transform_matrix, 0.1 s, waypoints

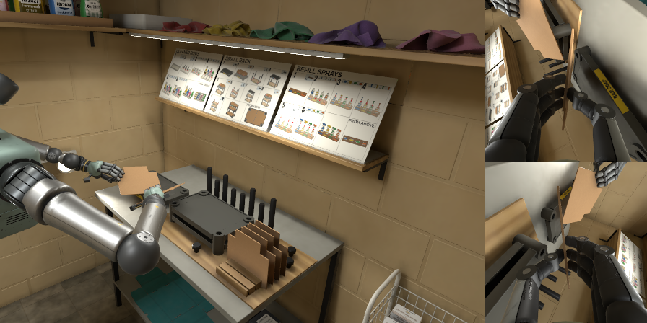R 544 -142 958, 62 71 -34, -7 48 88, 0, tips 0 -10 145, 23 6 146, 0 6 146, -23 6 146. L 578 179 930, 55 -78 -29, 13 42 -90, 0, tips 0 8 144, 23 -8 147, 0 -7 146, -23 -7 146. Base. Camera -231 -1133 1619, 75 54 -37, 60 -80 6
right matrix: -0.784 -0.069 0.617 0.544 0.517 0.478 0.710 -0.142 -0.344 0.876 -0.339 0.958; gripper: 0.000; thumb: 0.000 -0.010 0.145; index: 0.023 0.006 0.146; middle: 0.000 0.006 0.146; ring: -0.023 0.006 0.146
left matrix: -0.828 0.127 0.547 0.578 -0.452 0.425 -0.784 0.179 -0.332 -0.896 -0.294 0.930; gripper: 0.000; thumb: 0.000 0.008 0.144; index: 0.023 -0.008 0.147; middle: 0.000 -0.007 0.146; ring: -0.023 -0.007 0.146
base: 0.000 0.000 0.000

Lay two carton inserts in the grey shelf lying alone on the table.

right matrix: -0.640 0.121 0.759 0.604 0.764 0.204 0.612 -0.038 -0.081 0.971 -0.223 0.928; thumb: 0.000 0.002 0.140; index: 0.023 -0.001 0.142; middle: 0.000 -0.001 0.142; ring: -0.023 -0.001 0.142
left matrix: -0.752 -0.071 0.655 0.634 -0.654 0.204 -0.728 0.236 -0.082 -0.976 -0.200 0.911; thumb: 0.000 -0.002 0.140; index: 0.023 0.001 0.143; middle: 0.000 0.002 0.143; ring: -0.023 0.002 0.142
